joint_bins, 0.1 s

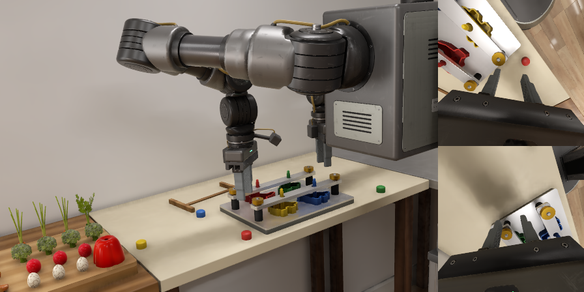R joints 97 17 -113 113 -68 -2 115, 445 -123 936, 0 0 -100, -94 33 0, 40. L joints 100 32 -118 135 -68 -9 -135, 370 224 945, 0 0 -100, -57 82 0, 44. Torso joints 792. Base. Camera -558 850 1347, 83 -50 -24, -53 -84 -8

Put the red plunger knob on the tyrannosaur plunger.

122 136 122 142 130 114 118 92 118 132 123 129 130 114 135 103 134 128 128 128
